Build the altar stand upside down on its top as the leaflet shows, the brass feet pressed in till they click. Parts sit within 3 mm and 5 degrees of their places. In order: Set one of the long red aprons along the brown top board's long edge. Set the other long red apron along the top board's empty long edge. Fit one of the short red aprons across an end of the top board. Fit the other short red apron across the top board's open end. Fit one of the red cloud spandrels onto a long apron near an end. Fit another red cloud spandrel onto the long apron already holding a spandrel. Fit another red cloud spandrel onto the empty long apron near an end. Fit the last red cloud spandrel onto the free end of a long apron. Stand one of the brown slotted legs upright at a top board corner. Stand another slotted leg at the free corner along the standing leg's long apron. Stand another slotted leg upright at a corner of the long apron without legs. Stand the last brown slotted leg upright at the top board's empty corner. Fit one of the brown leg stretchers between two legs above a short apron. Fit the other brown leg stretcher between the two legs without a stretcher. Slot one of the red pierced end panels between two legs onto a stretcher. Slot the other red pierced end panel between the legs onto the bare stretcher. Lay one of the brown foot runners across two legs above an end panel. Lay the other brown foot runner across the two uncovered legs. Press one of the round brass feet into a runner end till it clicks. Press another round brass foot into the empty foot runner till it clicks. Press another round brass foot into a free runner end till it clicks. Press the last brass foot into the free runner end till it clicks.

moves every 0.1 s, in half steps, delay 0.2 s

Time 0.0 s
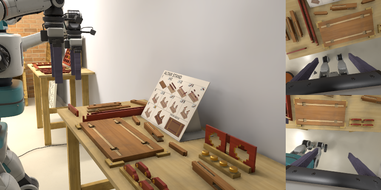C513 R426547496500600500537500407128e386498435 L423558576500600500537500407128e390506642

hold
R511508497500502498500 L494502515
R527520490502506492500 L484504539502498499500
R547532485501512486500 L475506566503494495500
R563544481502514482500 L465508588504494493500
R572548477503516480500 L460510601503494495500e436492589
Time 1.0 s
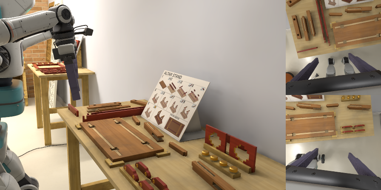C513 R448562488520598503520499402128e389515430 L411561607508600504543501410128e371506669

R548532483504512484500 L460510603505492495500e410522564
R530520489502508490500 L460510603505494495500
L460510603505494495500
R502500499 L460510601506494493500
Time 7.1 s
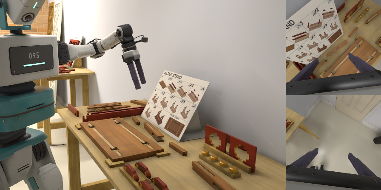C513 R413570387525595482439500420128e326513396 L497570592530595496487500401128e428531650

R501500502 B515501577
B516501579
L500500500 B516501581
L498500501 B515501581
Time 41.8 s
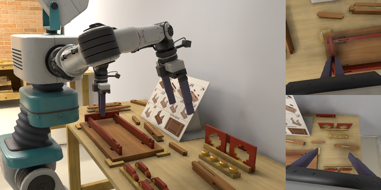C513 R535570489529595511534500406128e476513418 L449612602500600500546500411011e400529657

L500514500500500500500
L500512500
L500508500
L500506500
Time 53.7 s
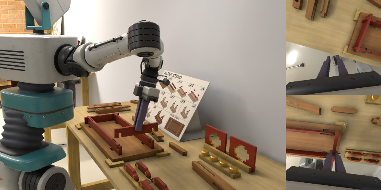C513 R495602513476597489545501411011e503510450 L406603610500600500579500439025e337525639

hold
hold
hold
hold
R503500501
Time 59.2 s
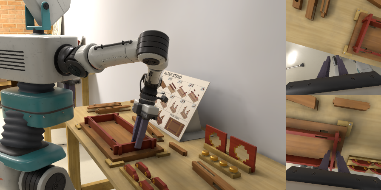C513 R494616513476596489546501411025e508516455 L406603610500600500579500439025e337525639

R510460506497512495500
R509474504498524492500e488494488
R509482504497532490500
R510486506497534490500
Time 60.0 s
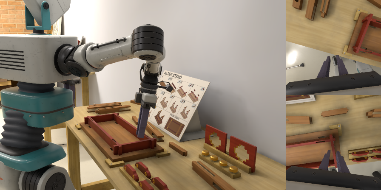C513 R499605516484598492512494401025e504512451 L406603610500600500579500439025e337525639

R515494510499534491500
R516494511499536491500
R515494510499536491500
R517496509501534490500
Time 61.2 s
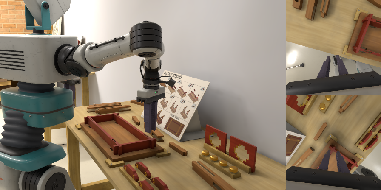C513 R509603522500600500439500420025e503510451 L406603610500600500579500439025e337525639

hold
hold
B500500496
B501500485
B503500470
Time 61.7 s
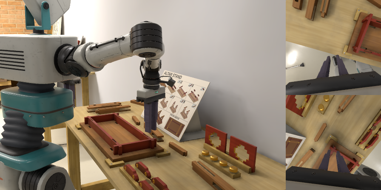C513 R509603522500600500439500421025e503510451 L406603610500600500579500439025e338525639

L502500499 B504500456
R501500497 B504500444
L502500499 B505500436
B506499432
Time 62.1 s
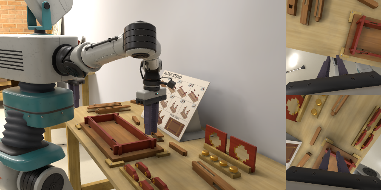C513 R510603510500600500431500428025e494510438 L416603609500600500572500431025e354525646

B506499431
B505500435
B504500443
B503500454
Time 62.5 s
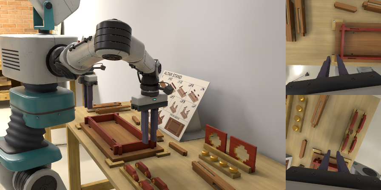C513 R506603487500600500417500444025e476510420 L435603603500600500556500417025e383525653

B503500467
B502500482
R501500503 L499500502
hold
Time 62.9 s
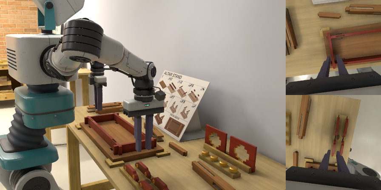C513 R502603473500600500411500455025e465510412 L446603598500600500545500411025e398525654

hold
hold
R502520504500498500505
R503536507
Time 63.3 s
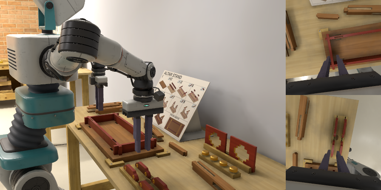C513 R502603473500600500411500455025e466510412 L446603598500600500545500411025e397525654

R501526506
R501508503
hold
hold
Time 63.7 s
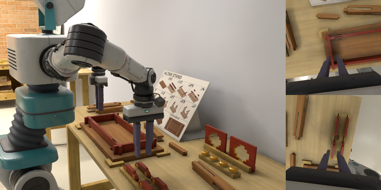C513 R502608475500600500411500454030e469512413 L446603598500600500545500411025e397525654

hold
hold
R501514498
R503530499500498500500
R502540501
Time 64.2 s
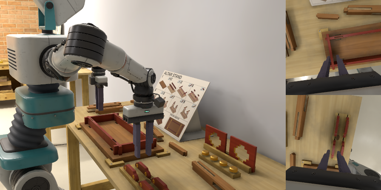C513 R502609474500600500411500454030e469513413 L446603598500600500545500411025e397525654

R500542500
R498544499
R500540500
R500524500
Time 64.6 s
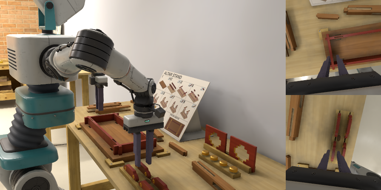C513 R502618474500600500411500454030e473516414 L446603598500600500545500411025e397525654

hold
hold
R500500500500500500470
hold
hold
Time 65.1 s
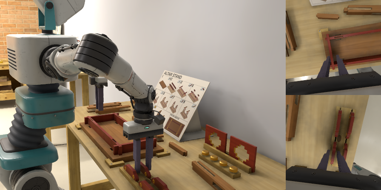C513 R502621474500600500411500454030e474518414 L446603598500600500545500411025e397525654

hold
hold
hold
hold
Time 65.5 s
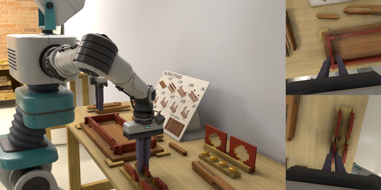C513 R502621474500600500411500454011e474518414 L446603598500600500545500411025e397525654

hold
R500474500 L486496517500492500500
R499448504 L470492535500482500500
R494432527 L455488554500472500500
R487428549 L445484569500466500500
R480440573 L440484573500464500500
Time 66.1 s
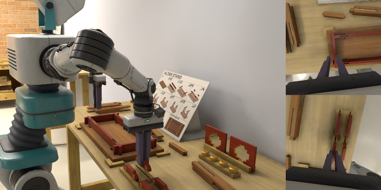C513 R502612477500600500411501454011e472515414 L440601605500600500556500417025e387525657

R476458590 L438484572500464500500
R475472599 L440484573501464503500
R475478603 L441484574501464503500
R475482603e589616612 L440484573499464502500
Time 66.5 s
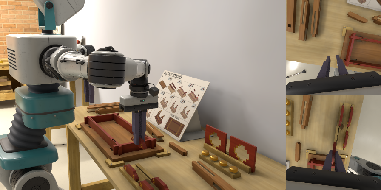C513 R497601495500600500411500454011e485533421 L427598621501600500577500436025e362526658

R473486602e578580624 L438484572500464500500
R472490604e568540625 L439484574502462501500
R472492604e559506621 L440484576502462501500
R474494605e550486617 L440484573502464501500
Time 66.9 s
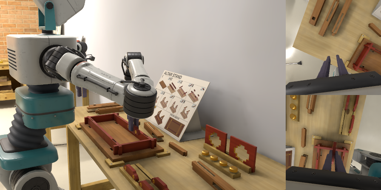C513 R491598518500600500411500454011e503552447 L413594637501600500592499460025e339529653

R472496604e540470610 L442484569501466503500
R473498602e529456608 L454486556501472503500
R473500602e518466603 L466492540502480501500
R473502602e506470607 L481496521502490501500
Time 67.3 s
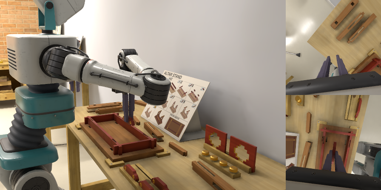C513 R485597541500600499411500454011e512546473 L401590652500600499599500484025e327531646

R472502604e498470604
R474504605 L502500501500500500500
R474506605
R473508602
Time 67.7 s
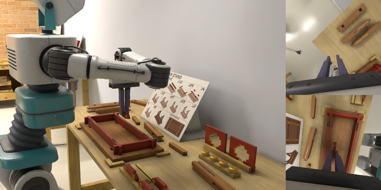C513 R479598563500600499411500454011e512540497 L399590655500600500599500489025e325532645

R473510602
R472512604
R474516600
R480520578
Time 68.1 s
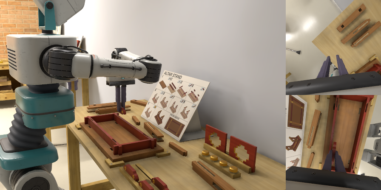C513 R473600586500600499411500454011e504540519 L399590655500600500599500489025e325532645

R486522553
R493514529
hold
hold
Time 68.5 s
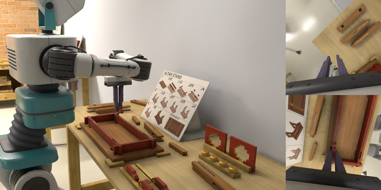C513 R470604598500600500411500454011e497541529 L399590655500600500599500489025e325532645

hold
R500508500
R500514500
R501516503
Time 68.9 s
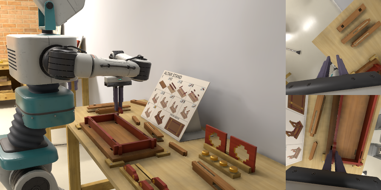C513 R470604598500600500411500454011e497542528 L399590655500600500599500489025e325532645

R501514503
R500512500
R500510500
R500508500
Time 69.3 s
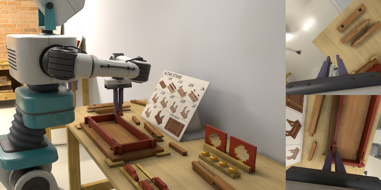C513 R470607599500600500411500454011e497543529 L399590655500600500599500489025e325532645

R500504500
R502504501
R503504502
R501504503
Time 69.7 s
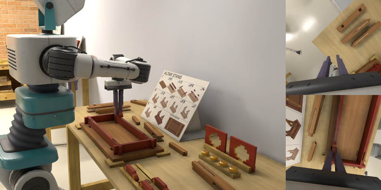C513 R470608599500600500411500454011e497543528 L399590655500600500599500489025e325532645

R496504502
R496504499
R497504498
R499504497
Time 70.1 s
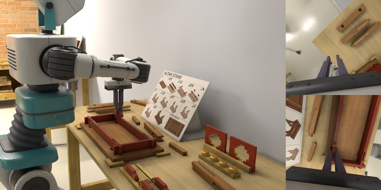C513 R470608599500600500411500454011e497543529 L399590655500600500599500489025e325532645

R501504498
R502502501
R501504503
hold
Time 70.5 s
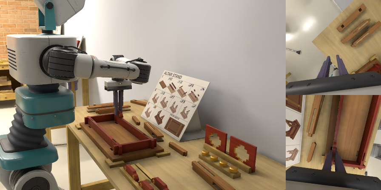C513 R470609598500600500411500454011e497544528 L399590655500600500599500489025e325532645

hold
hold
R500504500
R500508500
hold
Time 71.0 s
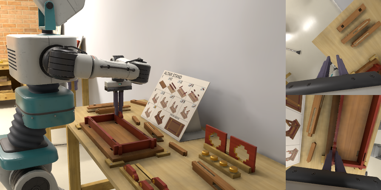C513 R470610599500600500411500454011e497544528 L399590655500600500599500489025e325532645

hold
R500504500500500500514
hold
hold
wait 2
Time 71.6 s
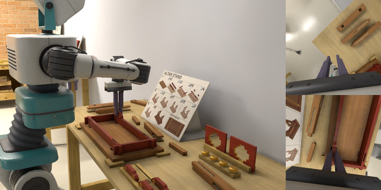C513 R470610599500600500411500454023e497544528 L399590655500600500599500489025e325532645

hold
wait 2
R500476500
R502452494
R510446466
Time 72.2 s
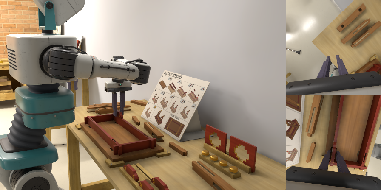C513 R470610599500600500411500454025e497544528 L399590655500600500599500489025e325532645

R521456432
R528470411
R530484400499500502505
R531492396
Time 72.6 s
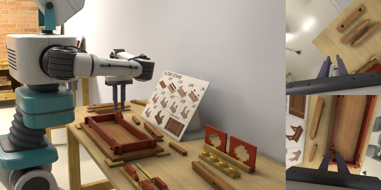C513 R473599589500600501411501454025e505540517 L399590655500600500599500489025e325532645

R531496396
R531498396
R531500396
R532500394
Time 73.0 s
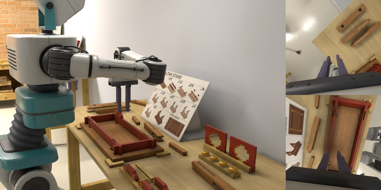C513 R480597566500600501411500453030e512540495 L399590655500600500599500489025e325532645

R532502394
R531504396
R531504396
R531504396
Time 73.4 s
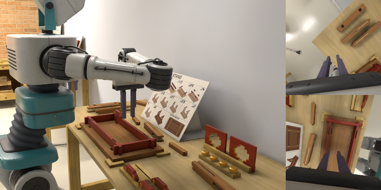C513 R487597543500600501411500454030e513540469 L399590655500600500599500489025e325532645

R531504396
R533506397
R531506398
R530506397
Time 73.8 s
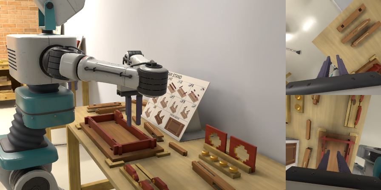C513 R494598520500600501411500453030e503537442 L399590655500600500599500489025e325532645

R530506397
R531508398498502499500
R533508397
R533510397
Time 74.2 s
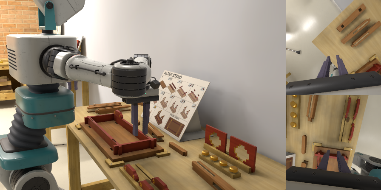C513 R501600497500600501411500454030e485532421 L399590655500600500599500489025e325532645

R531510398
R531512398e427478466
R530514397e431486471
R531514398
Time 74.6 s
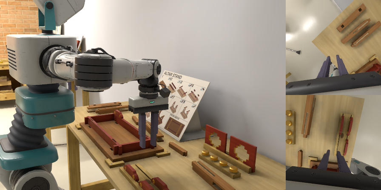C513 R508602475500600500411500454030e467525410 L399590655500600500599500489025e325532645

R531518403
R523522422
R517520446
R509512472
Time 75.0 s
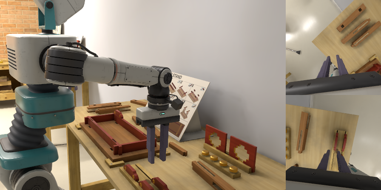C513 R514606453500600501411500454030e457522406 L399590655500600500599500489025e325531645

hold
hold
hold
hold
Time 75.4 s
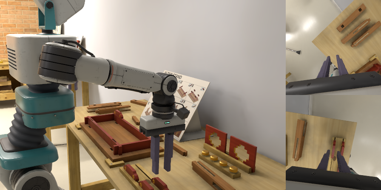C513 R516608448500600500411500454030e456522406 L399590655500600500599500489025e325531645

hold
R501500503
hold
hold
hold
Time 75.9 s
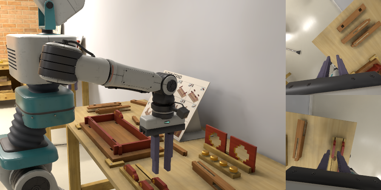C513 R516608448500600500411500454030e456522406 L399590655500600500599500489025e325531645

R498514499
R498530499
R500538500
R499542502
R498544499
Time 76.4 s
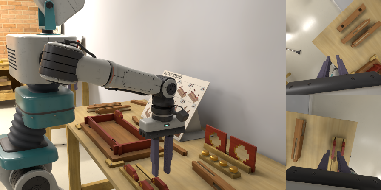C513 R516612448500600500411500454030e458522407 L399590655500600500599500489025e325531645

R500540500
R500524500
hold
hold
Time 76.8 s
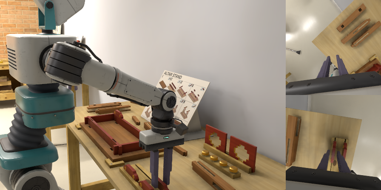C513 R516621448500600500411500454030e461522408 L399590655500600500599500489025e325531645

R500498500500500500470
hold
R500500500
hold
hold
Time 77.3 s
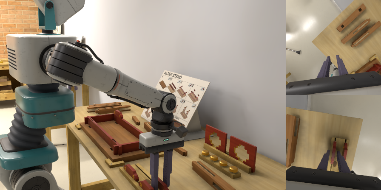C513 R516621448500600500411500454020e461522408 L399590655500600500599500489025e325531645

hold
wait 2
R500476500e488504497
R500450507e482504495
R494440534
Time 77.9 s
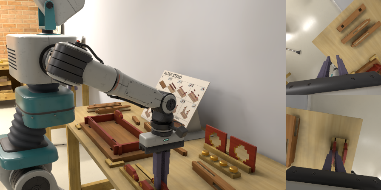C513 R516619448500600500411500454011e460522407 L399590655500600500599500489025e325532645

R490442565
R489454589
R487468599
R486476604
